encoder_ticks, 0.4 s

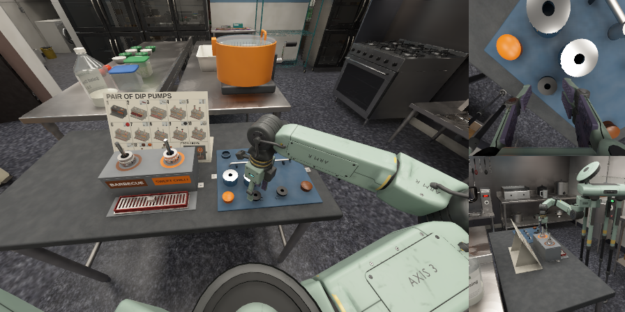R joints 59 102 -81 132 -75 89 6, 572 53 856, 0 0 -100, 93 -38 0, 55. Torso joints 602. Base. Camera 235 25 1335, 69 22 -69, 30 -95 0
2717,3204,1131,3545,1192,3064,2116,55,602,0,0,2048

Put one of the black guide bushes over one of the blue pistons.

2716,3193,1105,3552,1166,3051,2118,55,602,0,0,2048
